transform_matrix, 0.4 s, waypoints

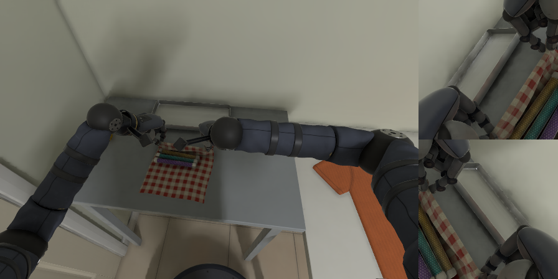R 509 -12 50, 2 0 -100, 97 24 2, 0, tips 15 45 125, 16 58 127, 7 45 63, -10 41 57, -22 42 51. L 538 148 49, 2 0 -100, -81 59 -1, 0, tips 16 -47 123, 16 -60 125, 6 -45 63, -10 -41 57, -22 -41 51. Base. Camera 126 -3 583, 61 -2 -79, -4 -100 0
right matrix: -0.241 0.970 0.024 0.509 0.971 0.241 0.000 -0.012 -0.006 0.023 -1.000 0.050; gripper: 0.000; thumb: 0.015 0.045 0.125; index: 0.016 0.058 0.127; middle: 0.007 0.045 0.063; ring: -0.010 0.041 0.057; little: -0.022 0.042 0.051
left matrix: -0.593 -0.805 0.017 0.538 -0.805 0.593 0.002 0.148 -0.012 -0.013 -1.000 0.049; gripper: 0.000; thumb: 0.016 -0.047 0.123; index: 0.016 -0.060 0.125; middle: 0.006 -0.045 0.063; ring: -0.010 -0.041 0.057; little: -0.022 -0.041 0.051
base: 0.000 0.000 0.000

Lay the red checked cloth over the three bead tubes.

right matrix: -0.238 0.966 0.105 0.478 0.970 0.241 -0.017 -0.006 -0.042 0.098 -0.994 0.051; thumb: 0.016 0.060 0.119; index: 0.019 0.039 0.120; ring: -0.010 0.042 0.056; little: -0.021 0.041 0.052
left matrix: -0.590 -0.800 0.104 0.511 -0.806 0.592 -0.019 0.155 -0.046 -0.095 -0.994 0.050; thumb: 0.016 -0.057 0.119; index: 0.018 -0.049 0.121; ring: -0.010 -0.043 0.056; little: -0.021 -0.041 0.051
base: 0.000 0.000 0.001
